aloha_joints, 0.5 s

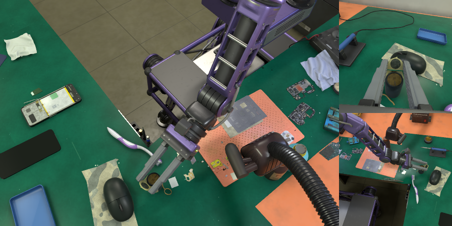R joints -50 51 -16 110 -145 41 -1, 602 302 66, 90 12 -42, 14 -99 0, 30. Torso joints 46. Camera 695 508 738, -31 -41 -86, -79 62 -1
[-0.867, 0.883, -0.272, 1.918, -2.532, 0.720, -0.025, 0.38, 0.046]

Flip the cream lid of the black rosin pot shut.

[-0.919, 1.060, -0.282, 1.909, -2.494, 1.128, 0.082, 0.00, 0.047]
